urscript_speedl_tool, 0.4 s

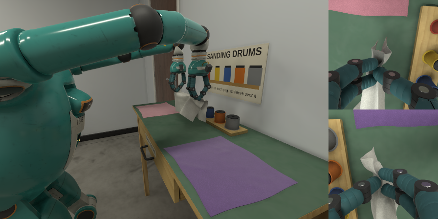R 137 137 635, 0 100 -1, -94 0 -34, 0, tips 0 -11 143, 12 2 146, -12 4 145. L 74 136 847, 1 100 0, 94 0 34, 0, tips 0 -4 142, 12 -15 146, -12 -15 145. Base. Camera 1160, -1 28 96, 100 5 0

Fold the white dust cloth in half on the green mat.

speedl(in_tool([0.001, 0.071, 0.001, 0.00, 0.00, 0.00]), a=5) # right
rq_move(255) # right
set_thumb([0.000, 0.000, 0.000]) # right
set_index([0.000, 0.000, 0.000]) # right
set_middle([0.000, 0.000, 0.000]) # right
speedl(in_tool([0.000, -0.073, -0.002, 0.00, 0.00, 0.00]), a=5) # left
rq_move(254) # left
set_thumb([0.000, 0.000, 0.000]) # left
set_index([0.000, 0.000, 0.000]) # left
set_middle([0.000, 0.000, 0.000]) # left
set_base([0.000, 0.000, 0.000])
